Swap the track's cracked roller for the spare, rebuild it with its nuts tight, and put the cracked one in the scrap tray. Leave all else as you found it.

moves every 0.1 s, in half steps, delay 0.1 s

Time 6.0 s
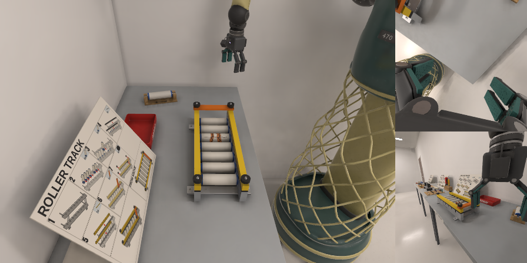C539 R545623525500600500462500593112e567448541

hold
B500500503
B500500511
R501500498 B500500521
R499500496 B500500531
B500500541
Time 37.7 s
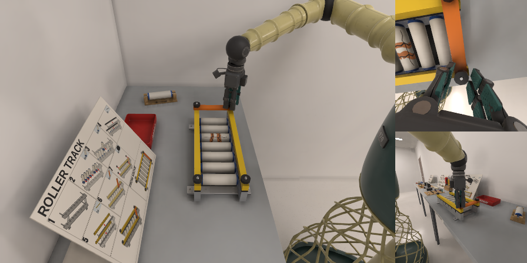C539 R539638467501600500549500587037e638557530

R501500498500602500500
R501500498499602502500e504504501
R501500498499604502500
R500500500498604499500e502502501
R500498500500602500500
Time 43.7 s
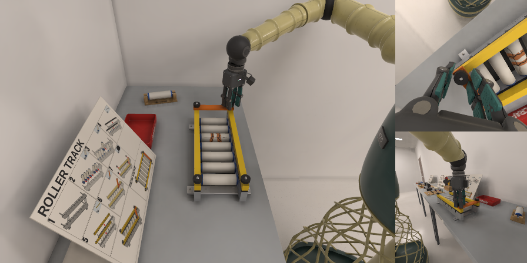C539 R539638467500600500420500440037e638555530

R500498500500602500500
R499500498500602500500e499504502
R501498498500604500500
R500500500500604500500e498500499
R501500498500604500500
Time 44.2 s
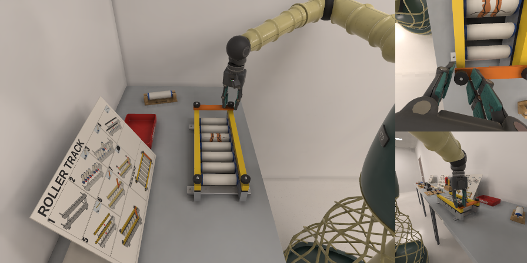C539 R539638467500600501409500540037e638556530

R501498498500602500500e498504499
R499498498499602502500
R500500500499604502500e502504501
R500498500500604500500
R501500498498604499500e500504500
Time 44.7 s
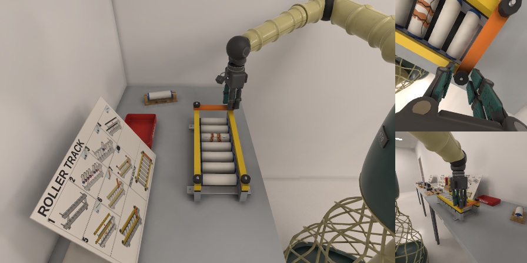C539 R539638467500600501473499596037e638556530

R501500498498604499500
R500500500500602500500e500500500
R498498499500602500500
R499498498499604502500e502504501
R501498498499604502500
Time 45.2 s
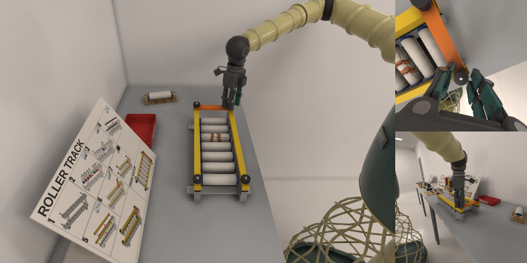C539 R539638467501600500572500569037e638556530

R502500499500602500500e500504500
R501500498498604499500
R499500498498604499500e500504500
R500500500500602500500
R502500501500572500500
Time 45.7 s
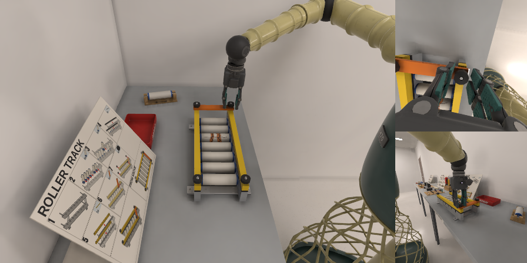C539 R539638467501600499598499479037e638557531

R500498500500530500500
R501500498500506500500
R499500498500500500463
hold
hold
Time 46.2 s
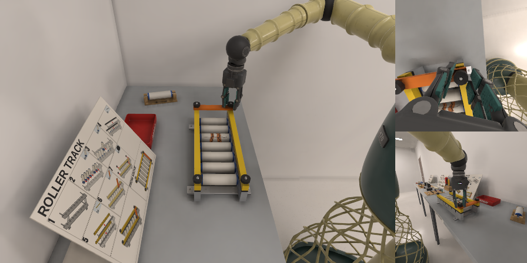C539 R539638467500600499590499457029e638556531

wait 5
R502498499
hold
hold
R502498499500456500500e502506501
R502498499502412501500
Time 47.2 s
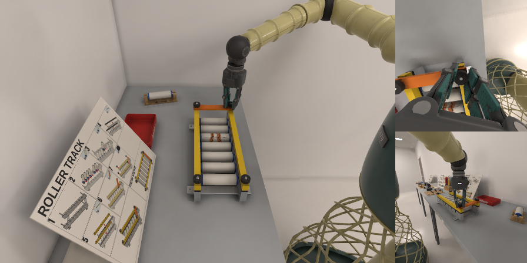C539 R539638467500600499590500457024e639556531

R502498499502398501500e502500501
R502498499502396501500
R502498499502396501500e502500501
R502498499502396501500
R501498498501396498500e496500499
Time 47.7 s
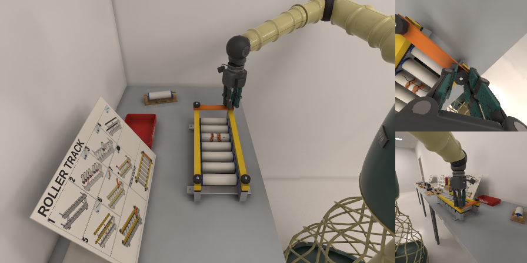C539 R539638467500600499585500553024e639557531

R501498498502394499500
R501498498502394501500e498500499
R501498498502396501500
R501498498502396499500e496500499
R501498498502396499500
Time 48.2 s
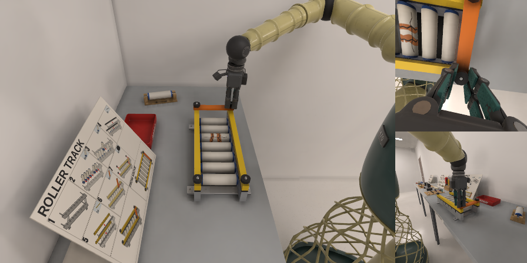C539 R539638467500600500512500599024e638556531

R501498498502396501500e500500500
R501498496502396501500
R501498496502396501500e500498500
R501498496502396501500
R501498496502396501500e500502500
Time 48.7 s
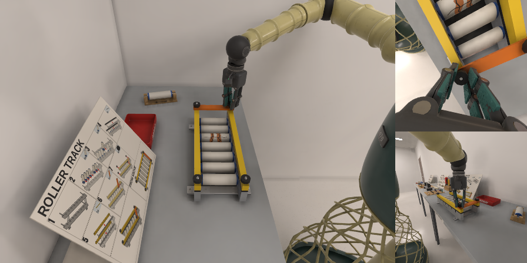C539 R539638467500600500418500558024e638556530

R501498496502396501500
R501498496502396501500e502502501
R501498496500398500500
R501498496500398500500e504500501
R501498496500400500500
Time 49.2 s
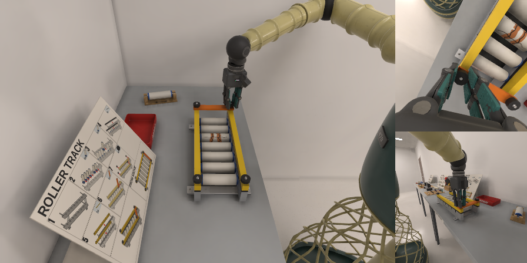C539 R539638467500600500406500465024e638556530

R501498496500402500500e502500501
R501498496500402500500
R503498497500402500500e504502501
R503498497500400500500
R503498497501402498500e498502499
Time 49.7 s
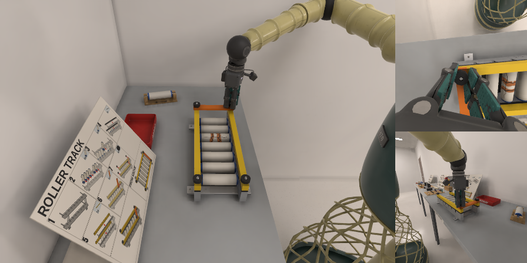C539 R539638467499600500464499407024e639556531

R503498497502402499500
R503498497502428501500
R502498499500468500500
hold
R503498497
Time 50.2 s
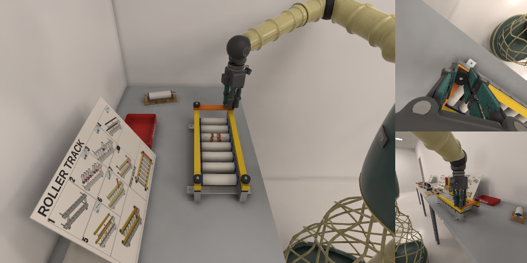C539 R539638467499600499533499406024e639555531

R503498497500500500513
hold
hold
hold
hold
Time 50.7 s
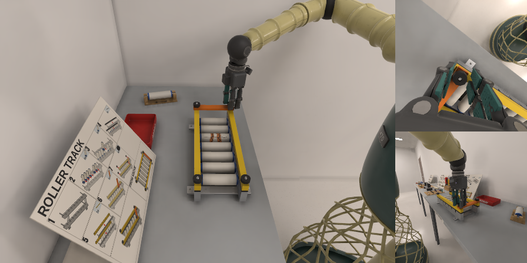C539 R539638467499600499534500406037e639555531

R498500499500526500500e498506499
R498498499500566500500
R500498500500592500500e500504500
R501498498500598500500
R501500498500598500500
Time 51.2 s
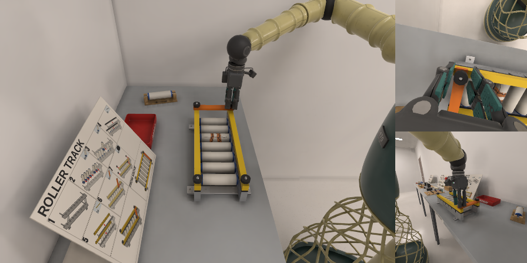C539 R539638467499600500483500402037e639556531

R498498499500598500500e496500499
R501500498500600500500
R501500498500598500500e503506503
R500498500499598502500
R500500500500600500500
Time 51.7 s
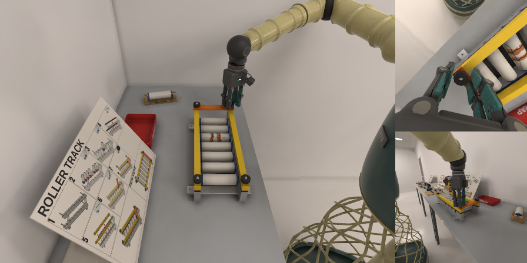C539 R539638467500600501415500447037e638556530

R501500498498602499500e500502500
R499498498499604502500
R501500498500604500500e498504499
R501498498500604500500
R501500498500604500500e498502499
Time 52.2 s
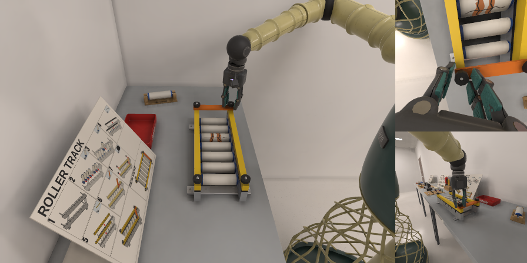C539 R539638467500600501413500549037e638556530

R498498499500604500500
R500500500498602499500e498504499
R500498500499602502500
R501500498499604502500e504502501
R501500498500604500500
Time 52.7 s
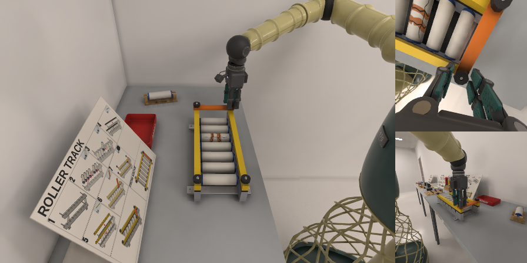C539 R539638467500600500492500600037e638556530

R501500498500602500500e498504499
R499498498500602500500
R501500498498604499500e500504500
R500500500498604501500
R500500500499602502500e506504502
